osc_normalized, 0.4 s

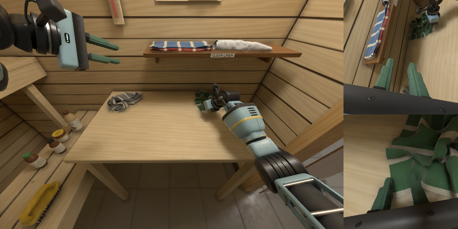R 777 -200 819, 61 27 -75, 40 -92 -1, 30. L 582 168 1170, 66 -63 -41, -53 0 -85, 27. Base. Head 0 42. Camera 216 0 1262, 74 0 -67, 0 -100 0

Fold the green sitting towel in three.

[0.002, -0.001, -0.038, 0.000, 0.000, 0.000, 0.45, 0.000, 0.000, 0.000, 0.000, 0.000, 0.000, 0.51, 0.000, 0.000, 0.000, 0.000, 0.000]
